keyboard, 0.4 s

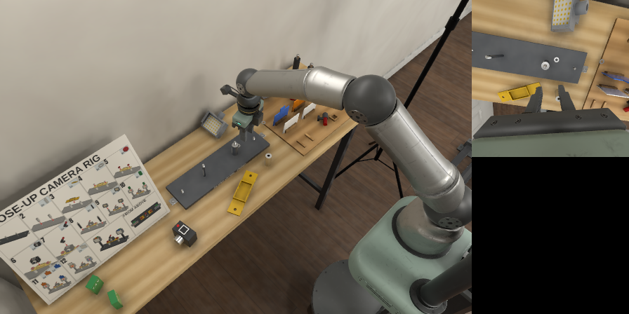R 43 918 746, -1 100 0, 54 0 84, 31. Base. Camera 1060, 1 82 58, 100 -1 0

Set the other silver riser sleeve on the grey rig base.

> d62 f38 s19
